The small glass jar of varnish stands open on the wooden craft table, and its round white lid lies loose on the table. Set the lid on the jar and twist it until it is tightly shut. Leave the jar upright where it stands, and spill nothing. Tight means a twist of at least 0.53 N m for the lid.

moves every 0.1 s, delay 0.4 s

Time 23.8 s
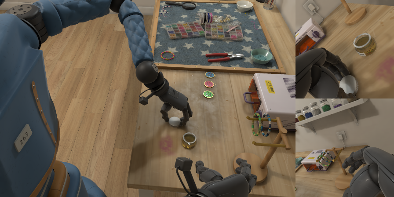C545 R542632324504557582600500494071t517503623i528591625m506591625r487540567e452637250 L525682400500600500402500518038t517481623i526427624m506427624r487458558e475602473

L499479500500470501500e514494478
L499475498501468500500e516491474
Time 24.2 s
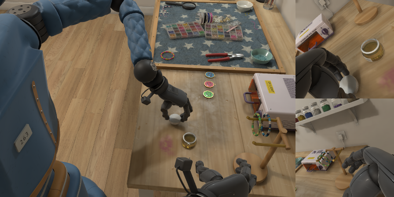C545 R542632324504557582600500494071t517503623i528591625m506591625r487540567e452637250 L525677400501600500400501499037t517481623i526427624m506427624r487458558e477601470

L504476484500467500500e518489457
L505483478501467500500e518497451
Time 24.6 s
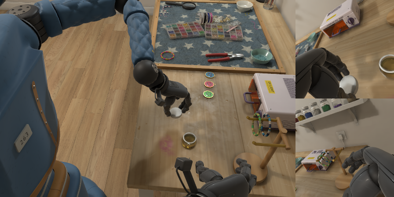C545 R542632324504557582600500494071t517503623i528591625m506591625r487540567e452637250 L525668399500600500411500454037t517481623i526427624m506427624r487458558e482598461

L505494477500468500500e506484446
L504496481500467500500e503494452
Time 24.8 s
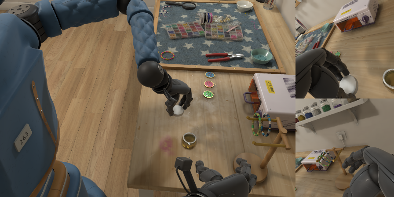C545 R542632324504557582600500494071t517503623i528591625m506591625r487540567e452637250 L526663396500600500426500433037t517481623i526427624m506427624r487458558e486595452

L504496484500467499500e501505460
L503498487500470500500e500508463
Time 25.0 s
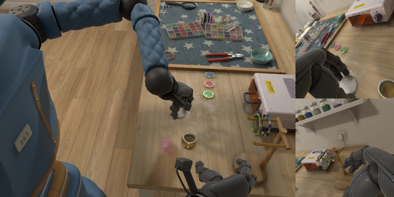C545 R542633324504557582600500494071t517503623i528591625m506591625r487540567e452637250 L528661391500600500445500417037t517481623i526427624m506427624r487458558e489594441

L502498489500474500500e498506467
L501497491500481499500e498506474
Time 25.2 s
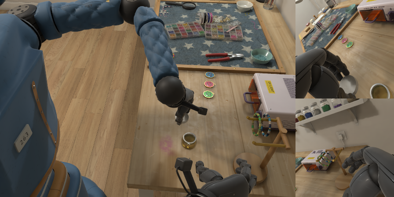C545 R542632324504557582600500494071t517503623i528591625m506591625r487540567e452637250 L529660385500600501466500406037t517481623i526427624m506427624r487458558e491590430

L501497492500488499500
L501498495499494500500
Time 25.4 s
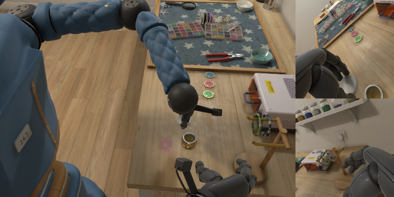C545 R542632324504557582600500494071t517503623i528591625m506591625r487540567e452637250 L530659382500600501491501400037t517481623i526427624m506427624r487458558e491591421

L500499499
L499499501500500500500
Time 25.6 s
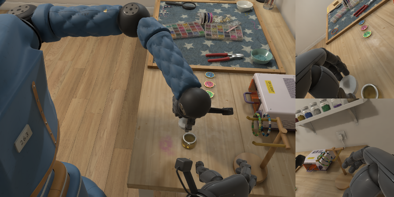C545 R542632324504557582600500494071t517503623i528591625m506591625r487540567e452637250 L531659379499600501512501401037t517481623i526427624m506427624r487458558e490592414

hold
hold
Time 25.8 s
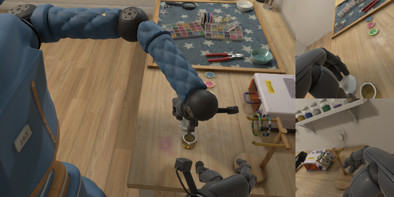C545 R542632324504557582600500494071t517503623i528591625m506591625r487540567e452636250 L531658377500600501521501402037t517481623i526427624m506427624r487458558e490593410

L502505502
L508514504
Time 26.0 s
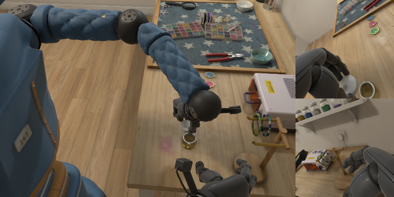C545 R542632324504557582600500494071t517503623i528591625m506591625r487540567e452637250 L532658376500600500523500403037t517481623i526427624m506427624r487458558e490593409

L509520504500499499500e500522492
L506520503e499523494
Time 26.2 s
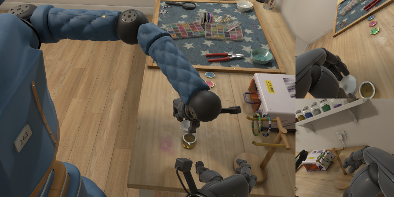C545 R542632324504557582600500494071t517503623i528591625m506591625r487540567e452637250 L532658376500600500523501403037t517481623i526427624m506427624r487458558e490593409

L502517502e499521495
L500513501499500500500e498515496
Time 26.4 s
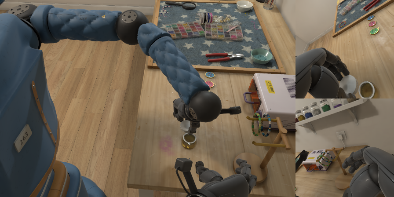C545 R542632324504557582600500494071t517503623i528591625m506591625r487540567e452636250 L532659376500600500523500403037t517481623i526427624m506427624r487458558e490594409

L498510501t499493499i500503500m500503499e499514497
L498507501e499512497
